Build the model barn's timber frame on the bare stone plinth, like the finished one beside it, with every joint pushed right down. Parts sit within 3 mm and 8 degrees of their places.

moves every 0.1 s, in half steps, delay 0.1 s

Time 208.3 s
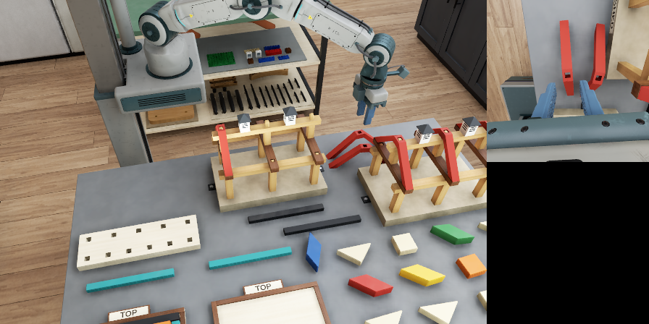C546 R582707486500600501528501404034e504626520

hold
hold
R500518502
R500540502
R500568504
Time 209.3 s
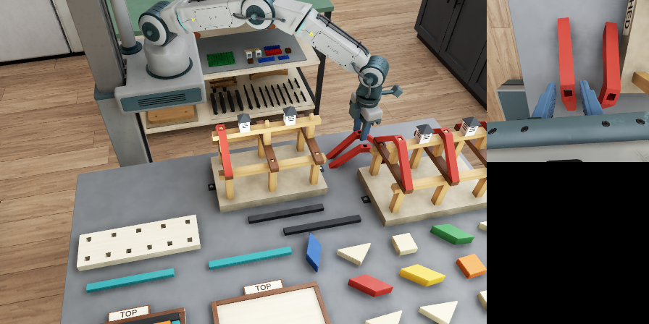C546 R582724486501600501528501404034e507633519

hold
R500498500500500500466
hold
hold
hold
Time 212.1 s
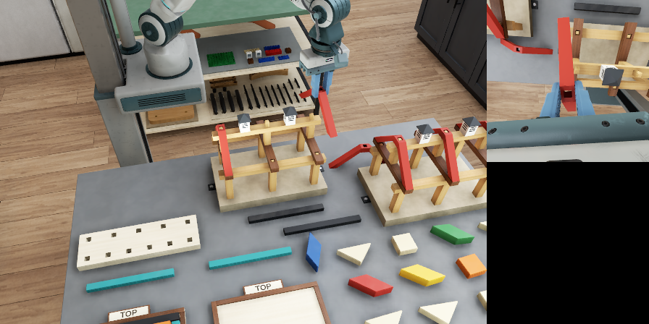C546 R542668466501600500405501469019e480593526

R490532494500510502500
R496522498
R500508500500500500500
hold
hold
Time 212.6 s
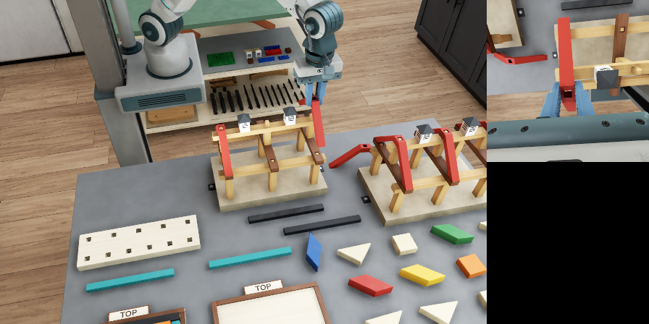C546 R540673464500600500402500480019e480593526

R500516500
R500532498
R500542498
R500542498
R500540500
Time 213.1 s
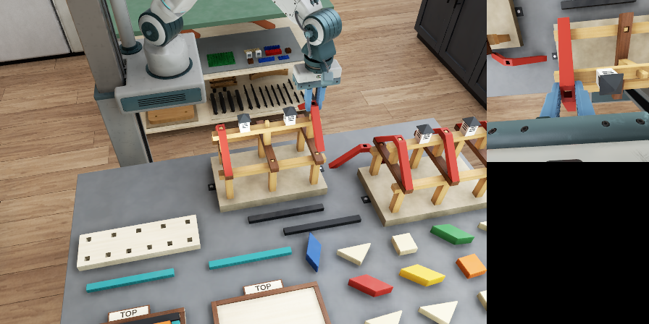C546 R540679464500600500402500480019e482594525

R498536500
R500532500
R500532500
R500526500
hold
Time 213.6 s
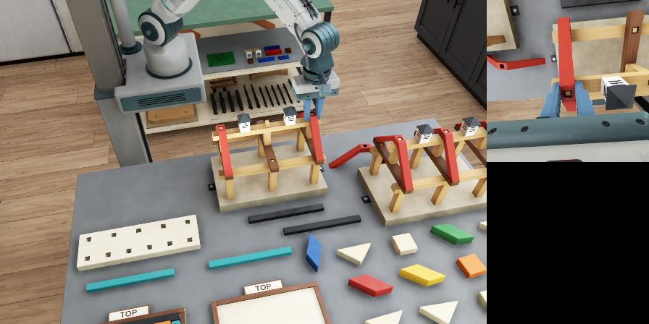C546 R539686464501600500402501480019e483596524

hold
R500508502
R500502502
R500500502
R500500500502502500515
hold
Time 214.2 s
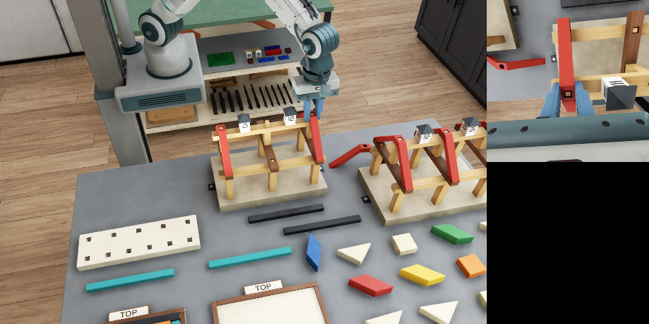C546 R539686464501600500402501480019e483596524

R500500500500500500500
hold
R500496502
R500484500
R500466500
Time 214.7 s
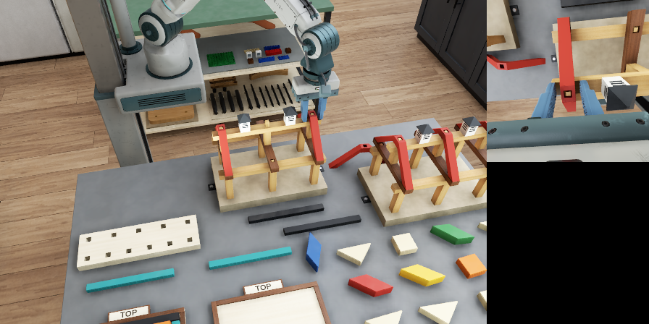C546 R540686464501600500402501480034e483596524

R500446500
R500432500
R506430502500494500500
R516438504498486500500
R532470508496470502500
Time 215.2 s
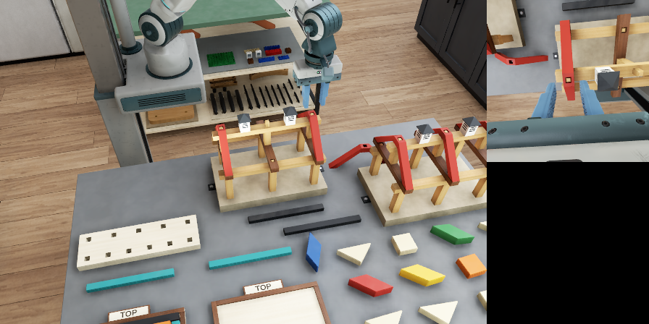C546 R540672464501600500402501479034e480593526

R548504512492456502500
R562528514490444502500
R570536516490436504500
R572538518490434504500
R572540518490434506500
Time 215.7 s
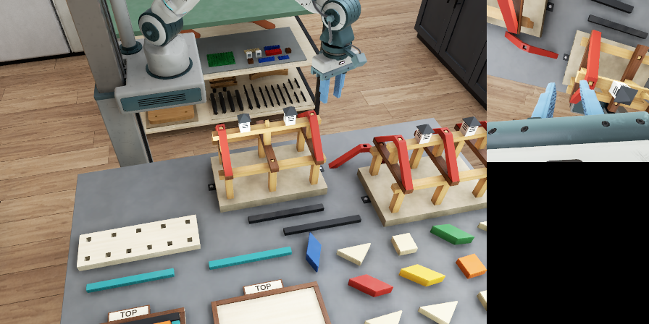C546 R552673467501600493418497442034e486597526

R572540518488434506500
R572540518488434508500
R572538518488434508500
R570538518490434510500
R562538516490440510500
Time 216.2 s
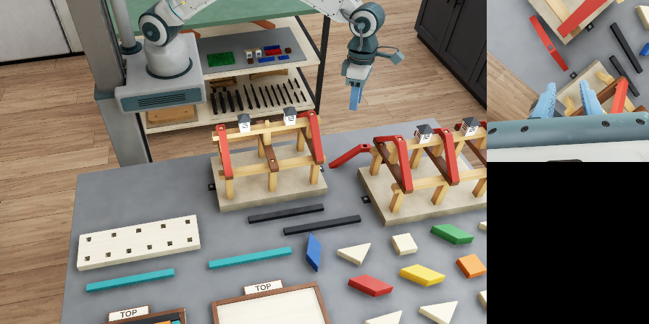C546 R571683472501599484465485407034e496609525

R554542514490450510500
R538562508494466506500
R520580504498482502500
R506574500498494500500
R502550502
